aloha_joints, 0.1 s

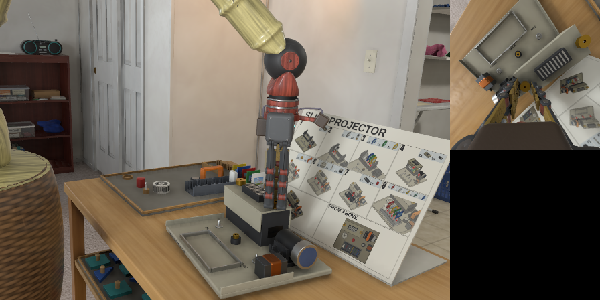R joints 36 22 31 82 -1 44 -163, 528 -363 125, 0 -1 -100, 79 61 0, 31. Torso joints 273. Base. Camera -126 -936 435, 64 73 -24, 76 -65 5
[0.629, 0.386, 0.547, 1.433, -0.010, 0.760, -2.848, 0.23, 0.273, 0.000, 0.000, 0.000]

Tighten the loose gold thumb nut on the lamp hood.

[0.629, 0.387, 0.546, 1.432, -0.009, 0.761, -2.887, 0.00, 0.273, 0.000, 0.000, 0.000]
